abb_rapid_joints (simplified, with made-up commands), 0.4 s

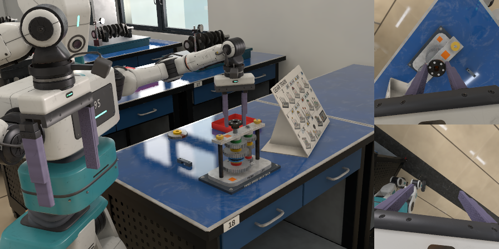R joints -3 121 32 101 -52 108 -153, 333 -384 398, 0 0 -100, 0 -100 0, 128. L joints 72 76 -54 101 -91 110 -43, 408 443 208, 0 0 -100, -92 -39 0, 48. Torso joints 359. Base. Camera 769 -944 731, -34 88 -34, 94 34 -6
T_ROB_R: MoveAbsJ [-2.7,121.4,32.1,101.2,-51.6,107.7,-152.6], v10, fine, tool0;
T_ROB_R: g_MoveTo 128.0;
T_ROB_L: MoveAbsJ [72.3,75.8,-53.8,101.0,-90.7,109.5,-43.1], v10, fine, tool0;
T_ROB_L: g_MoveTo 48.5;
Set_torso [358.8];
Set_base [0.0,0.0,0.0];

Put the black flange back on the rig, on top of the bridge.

T_ROB_L: MoveAbsJ [71.6,76.1,-54.0,101.1,-90.8,108.6,-43.4], v10, fine, tool0;
T_ROB_L: g_MoveTo 38.1;
Set_base [-0.1,0.0,0.0];
